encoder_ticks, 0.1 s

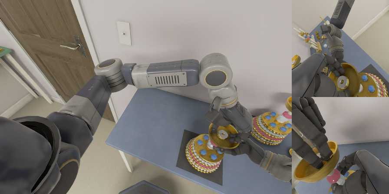R joints 94 68 -114 106 139 -43 -17, 369 -152 145, -24 88 -40, 97 26 0, 22, tips 18 28 124, 24 63 125, 7 67 125, -10 43 56, -22 42 51. L joints 4 83 -73 90 90 -71 -13, 364 -146 228, 1 1 -100, 10 99 1, 37, tips 15 -20 125, 24 -73 125, 6 -73 125, -10 -40 62, -21 -40 57. Torso joints 590. Base. Camera 104 27 628, 60 23 -76, 36 -93 0
3119,2818,749,3253,3632,1558,1856,22,18,28,124,24,63,125,7,67,125,-10,43,56,-22,42,51,2098,2990,1217,3072,3073,1240,1902,37,15,-20,125,24,-73,125,6,-73,125,-10,-40,62,-21,-40,57,590,0,0,2048

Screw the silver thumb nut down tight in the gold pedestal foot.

3119,2811,744,3249,3626,1560,1848,7,9,42,119,24,60,124,6,58,122,-11,42,56,-22,42,51,2099,3001,1196,3166,2887,1239,2271,38,15,-20,125,24,-73,125,6,-74,125,-10,-40,64,-21,-40,58,590,0,0,2048
